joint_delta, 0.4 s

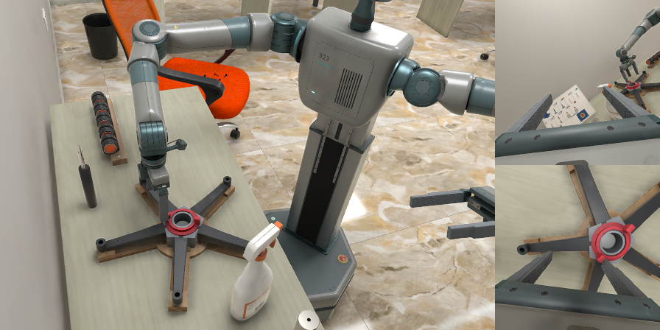R joints 92 42 -108 92 -89 72 -100, 648 -279 96, 0 0 -100, 51 86 0, 123. L joints 28 103 -34 115 17 30 -127, 563 406 465, 68 -73 -7, -69 -60 -41, 128. Torso joints 829. Base. Camera 1264 358 1092, -64 -35 -68, -56 82 9

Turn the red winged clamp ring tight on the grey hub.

R504552492645455499388499 L499499500498499501500500 B500500500
